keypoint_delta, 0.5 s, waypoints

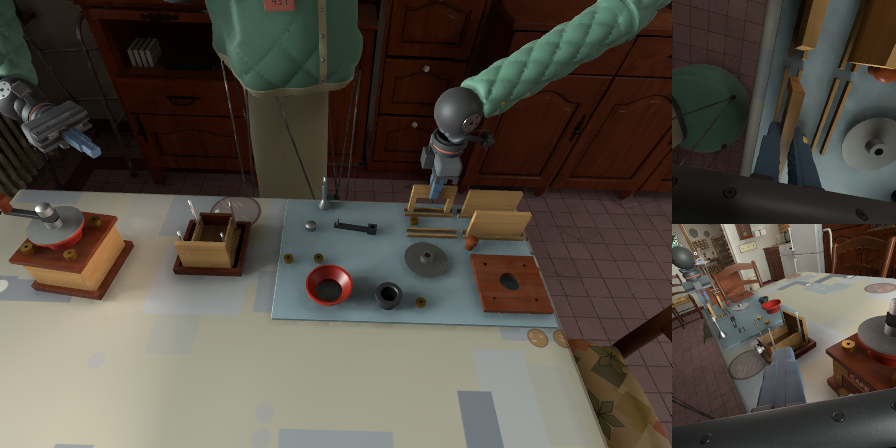R -477 532 653, 84 22 -50, -52 0 -86, 0. L 243 632 660, 0 100 0, -2 0 -100, 9. Base. Camera 716, 2 75 66, 100 -3 0

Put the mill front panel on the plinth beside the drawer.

R500500500502500505497500497 L440455493500500509499500491 B500500500
